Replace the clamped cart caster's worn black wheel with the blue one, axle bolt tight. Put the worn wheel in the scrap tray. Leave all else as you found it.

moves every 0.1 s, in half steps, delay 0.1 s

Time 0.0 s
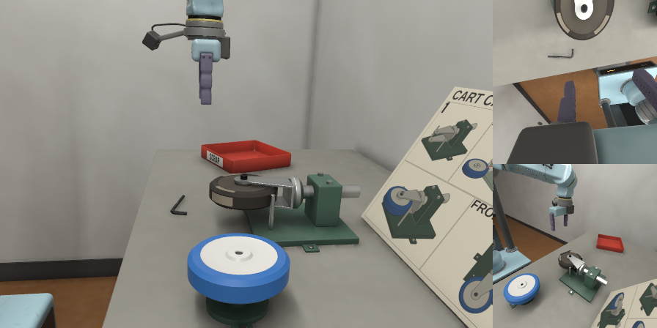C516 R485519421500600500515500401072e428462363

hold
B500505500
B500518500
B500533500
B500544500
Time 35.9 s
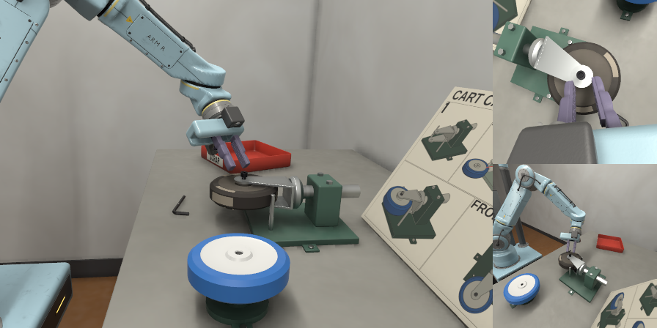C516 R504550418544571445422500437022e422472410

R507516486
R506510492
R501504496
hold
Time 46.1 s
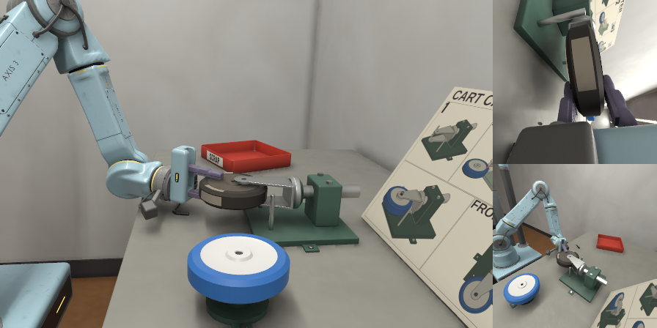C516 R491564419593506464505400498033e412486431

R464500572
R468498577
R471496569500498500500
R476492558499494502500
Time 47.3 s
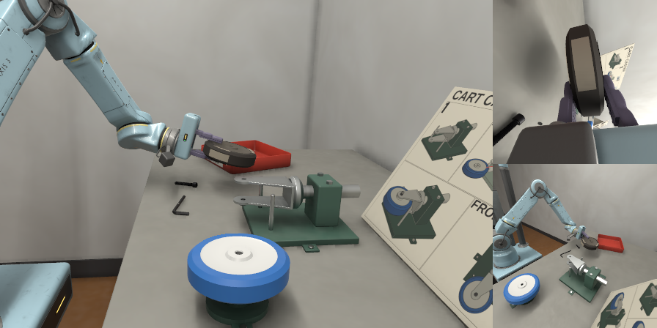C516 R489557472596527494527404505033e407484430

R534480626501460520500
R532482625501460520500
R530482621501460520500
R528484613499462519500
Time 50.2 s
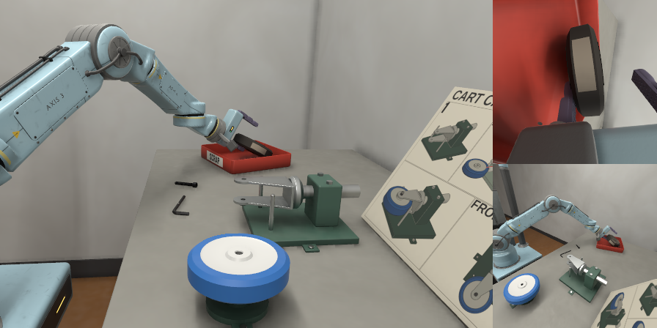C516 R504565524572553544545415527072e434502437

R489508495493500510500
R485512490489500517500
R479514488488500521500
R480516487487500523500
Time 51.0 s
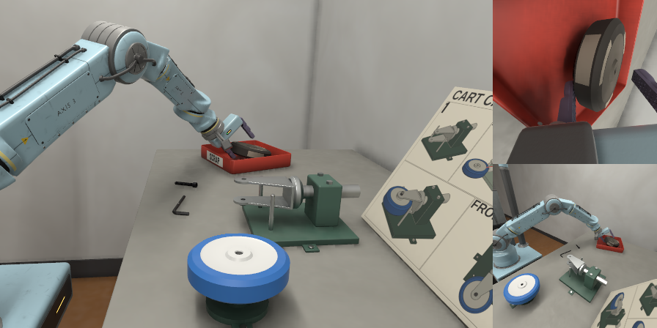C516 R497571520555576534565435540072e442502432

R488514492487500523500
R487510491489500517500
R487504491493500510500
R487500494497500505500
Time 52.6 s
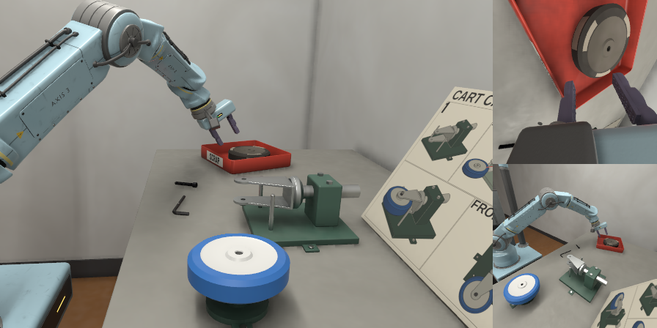C516 R489559512548585523574447541046e442494426

R503496423497524483500
R500500406496526481500
R500500392496528478500
R500504380495532475500e458458470
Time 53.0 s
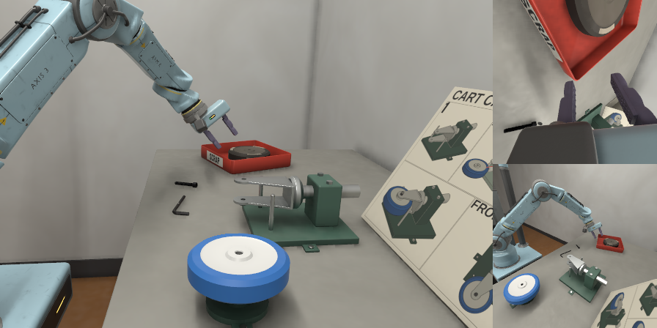C516 R489558491564576509572436527046e430481420

R503506370495534475500e461462472
R503508362495534475500e462468475
R500508351493536474500
R501510347493538474500
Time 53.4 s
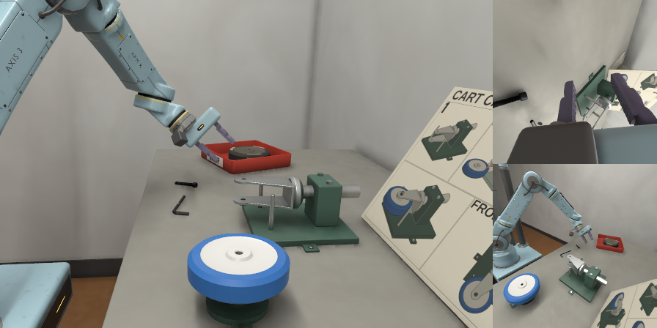C516 R489560465576565492565426513046e424475414

R502512342493538471500
R502514342493538471500
R502514345494538472500
R502512342494538472500
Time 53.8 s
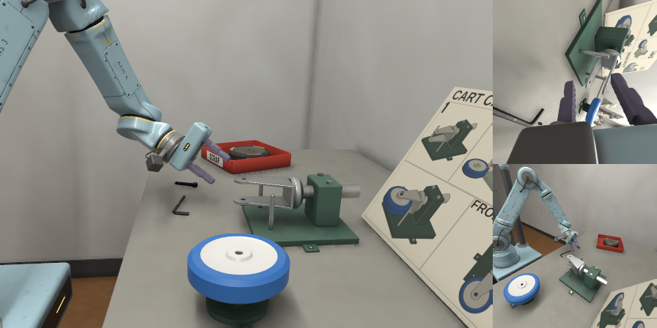C516 R489563432581548467551414500046e420472411

R502512352493536474500
R502512360492536476500
R503512365494534477500
R503512377496530478500
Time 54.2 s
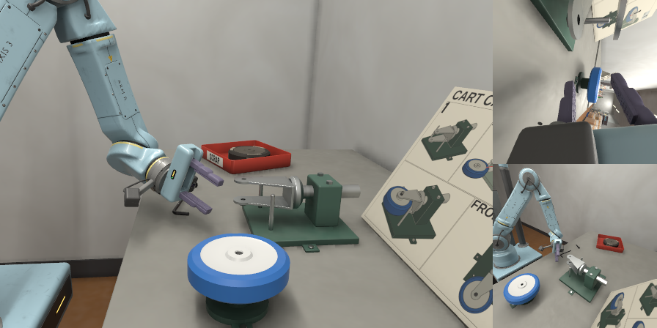C516 R490565400577531445532406492046e423474412

R503510387496530478500
R504508404496528481500
R505506424497524483500
R507506440496520485500
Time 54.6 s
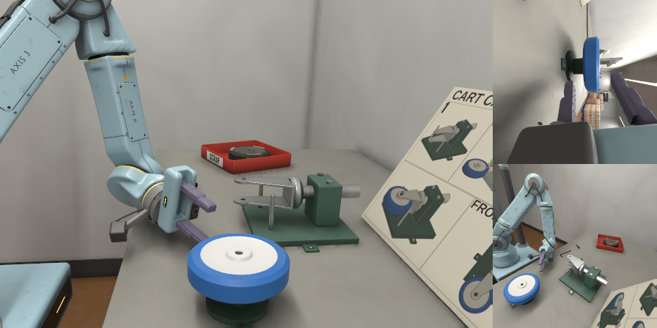C516 R490567377568518429515402490046e432479416

R505504460497514491500
R504500479499508494500
R502498494499504497500
R501500498
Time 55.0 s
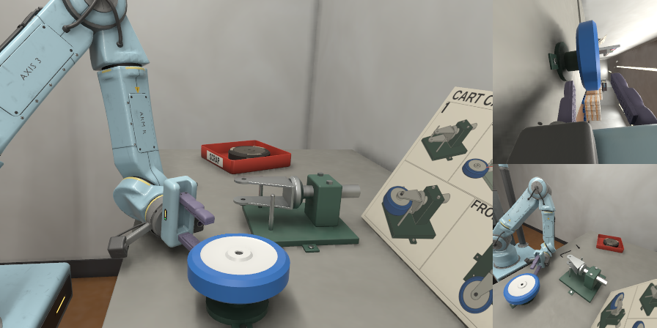C516 R491567370562513423508401490046e438483417

hold
hold
R501500491
R506500480
R517500468
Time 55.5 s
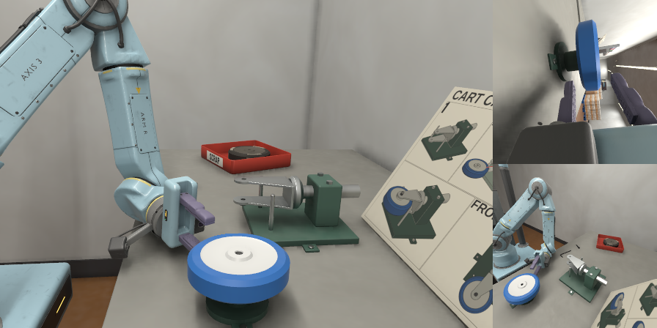C516 R492568368562512422508401490046e439483417

R524500463
R527500463
R524498471
R514496483
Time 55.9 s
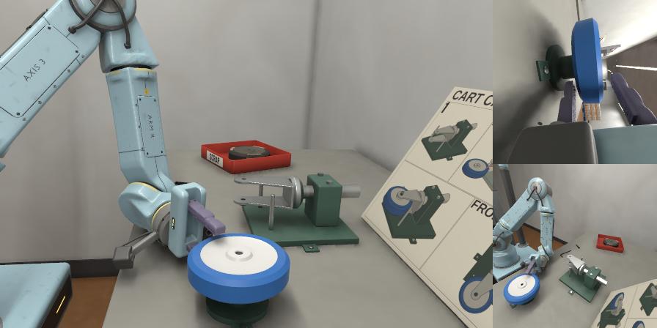C516 R496568362562512422508401490046e443484415

R506496494
R500496500
R500498500
hold
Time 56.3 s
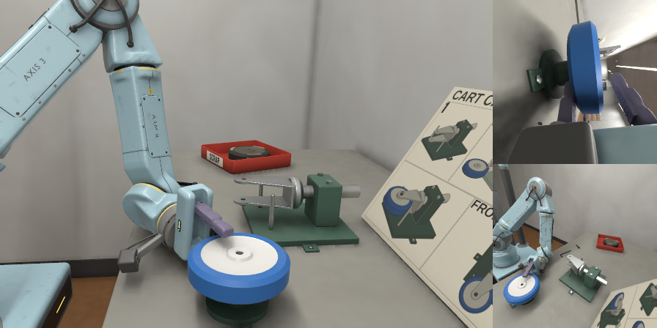C516 R498567359562512422508401490046e444483413

R500500500500500500460
R500500500500500500460
R500500500500500500460
R500500500500500500463
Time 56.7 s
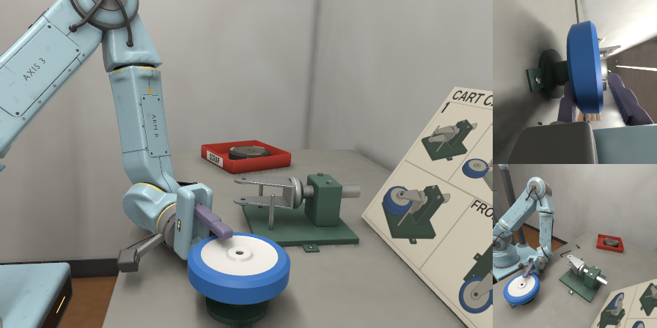C516 R498567359562512422508401490037e444483413

hold
hold
hold
hold
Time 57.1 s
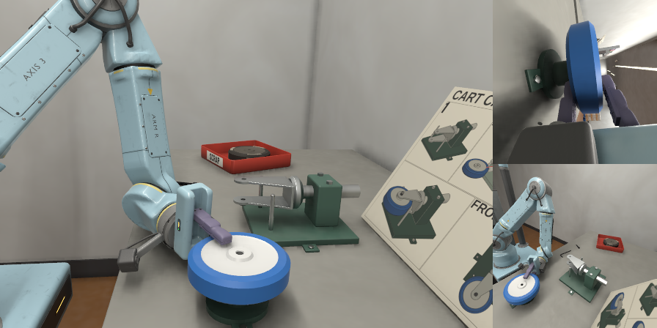C516 R498566359562511422507401491033e444484413

R500494500
R499486502
R493478514501498498500
R484474528499496494500
R471476550497494493500
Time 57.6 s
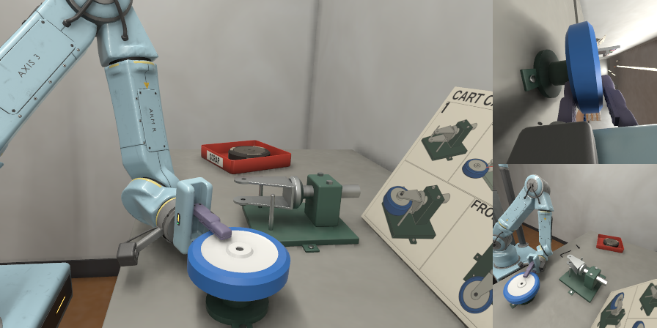C516 R498564360562512423508401490033e442481412

R461484570497492493500
R452492590497488493500
R448498600496482492500
R446504610494476494500
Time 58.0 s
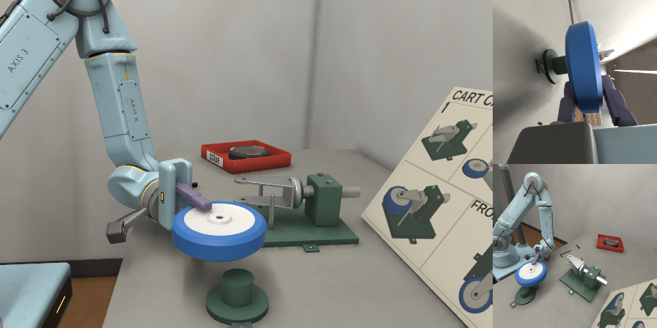C516 R490560375567509427504400492033e431478416

R446508613495472497500
R453510606497468498500
R461512599496464499500
R475512584496466499500e451514527
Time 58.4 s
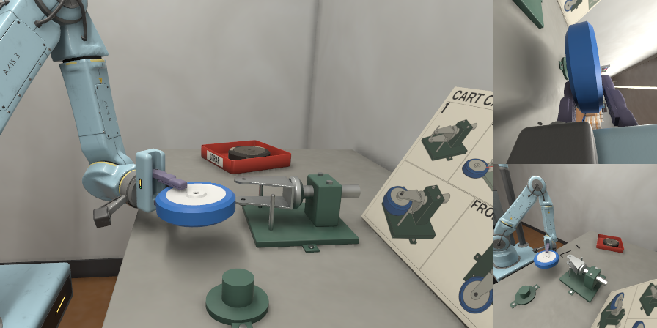C516 R478562398581505442502400495033e417481424

R488512569497468501500
R501508542499476502500
R508504520499486502500
R507500507
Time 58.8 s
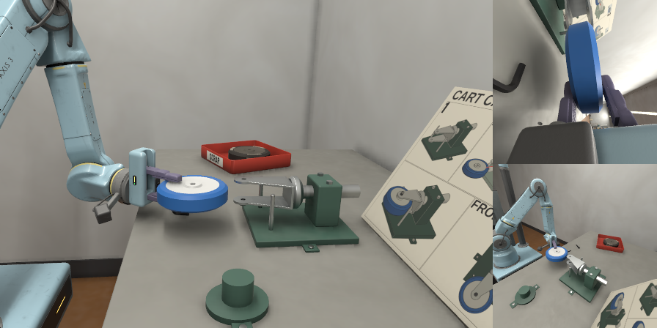C516 R475564413592504461504400498033e410483428

hold
hold
R500498500499498497500
hold
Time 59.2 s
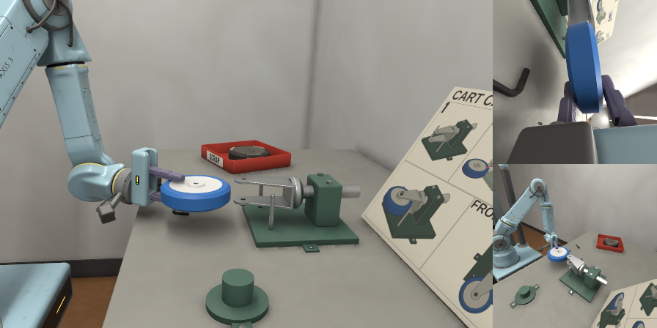C516 R476564414593505464504400498033e410483428

hold
R506496499500502500500
R512494501499502502500
R531496504499500502500
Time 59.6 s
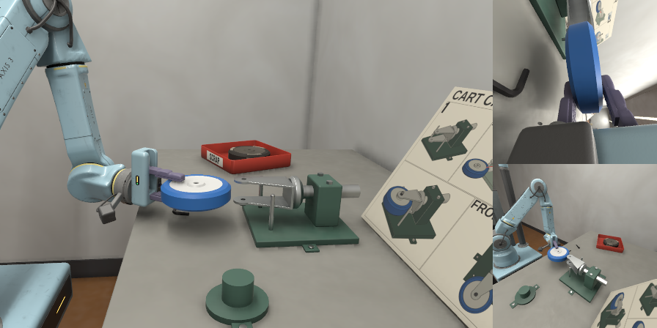C516 R477564414593505464504400498033e411482427

R550498507
R559498508
R558498510
R557498509
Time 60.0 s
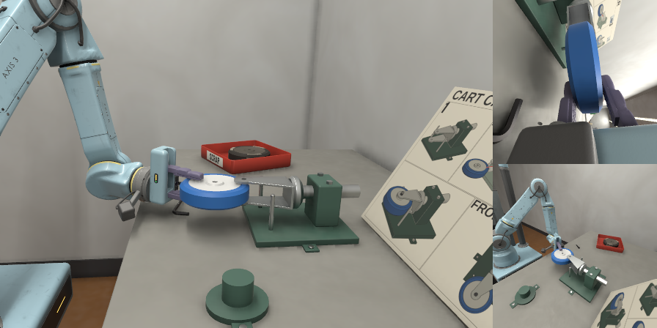C516 R487563415593505464505400499033e417484427

R549500506
R537498506
R527498506
R517498504
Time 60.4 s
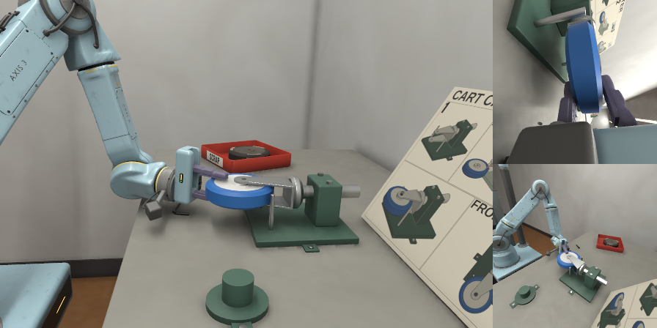C516 R496564417593505464505400499033e421485427

R509498501
R511498502
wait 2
R504498501
R500500500500500500513
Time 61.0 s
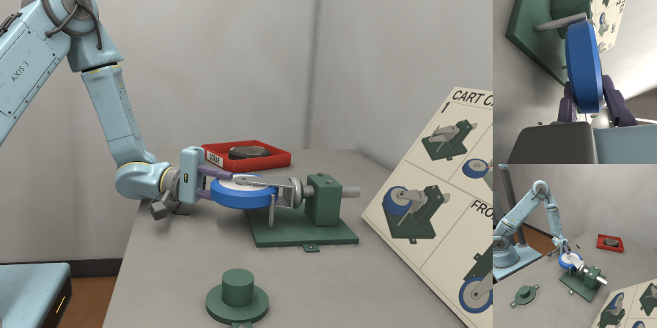C516 R498564417593505463505400499033e422485428

hold
R500500500
R500500500
hold
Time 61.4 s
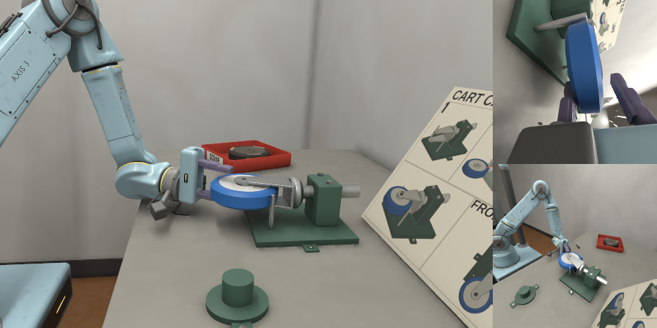C516 R498564417593505463505400499046e422485428

hold
R500502500
R494504501
R485504504
R464502514
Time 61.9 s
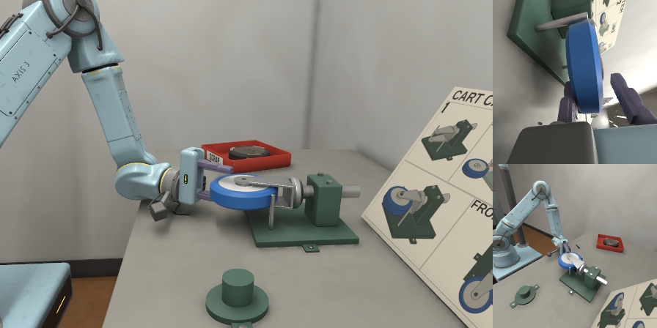C516 R497564417593505463505400499046e422486428

R444500523502500501476
R444500523507506504500
R459502518512514511500
R474504521522524517500
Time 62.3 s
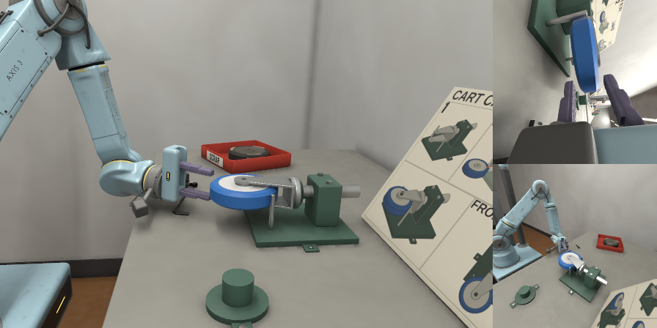C516 R487564421592507462506400496031e416484428

R482504524529532524500
R489506531535538530500
R492508538540542534500
R492508545544548539500
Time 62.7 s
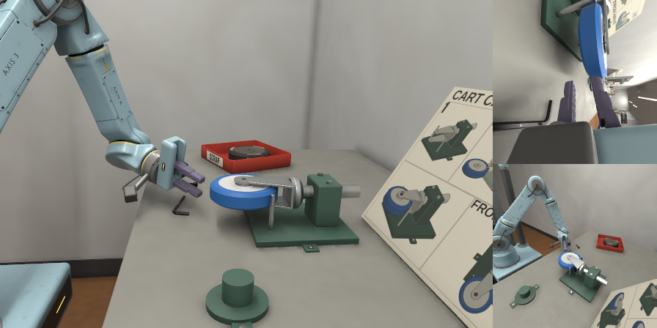C516 R483565426579531447519406473022e418479422

R494508549545550544500
R496506553547554548500
R496508557548558551500
R497508558548560554500
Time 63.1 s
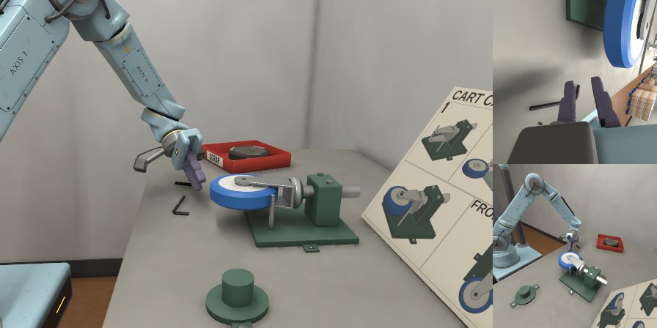C516 R481567439535574443528433431022e432478414

R499506562550562555500
R501506560547562555500
R499506559544562556500
R499506555541560551500
